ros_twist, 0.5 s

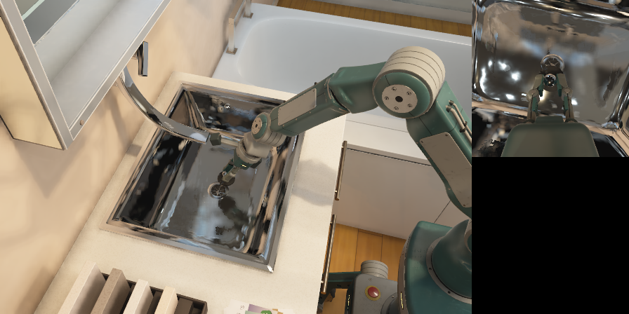R 613 -125 86, 49 13 -86, 25 -97 0, 19. Camera 424 537 992, 15 -62 -77, -97 -26 1

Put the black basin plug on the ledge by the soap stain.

twist: {linear: {x: -0.160, y: -0.050, z: 0.163}, angular: {x: 0.00, y: 0.00, z: 0.00}}
gripper: {position: 0.000}
